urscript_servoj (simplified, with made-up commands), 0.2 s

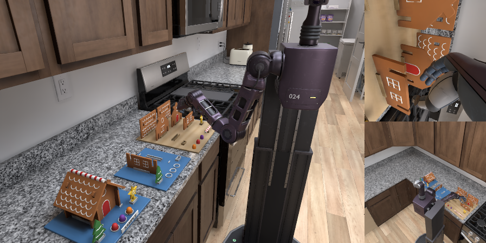R joints 0 10 123 112 -20 -67 -54, -210 -518 1026, -75 10 -65, -5 -99 -10, 28, tips 13 19 104, 18 60 105, 4 60 105, -11 60 102, -23 62 92. Torso joints 845. Base. Camera 1054 -219 1544, -88 -23 -41, -24 97 -1
servoj([0.0072, 0.1799, 2.1408, 1.9517, -0.3481, -1.1676, -0.9349])
rq_move(166)
set_thumb([0.013, 0.019, 0.104])
set_index([0.018, 0.060, 0.105])
set_middle([0.004, 0.060, 0.105])
set_ring([-0.011, 0.060, 0.102])
set_little([-0.023, 0.062, 0.092])
set_torso([0.845])
set_base([0.000, 0.000, 0.0000])

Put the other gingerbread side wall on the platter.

servoj([0.0250, 0.1992, 2.1581, 1.9184, -0.3999, -1.1421, -0.9172])
rq_move(167)
set_ring([-0.011, 0.059, 0.102])
set_torso([0.844])
set_base([0.000, 0.000, -0.0002])
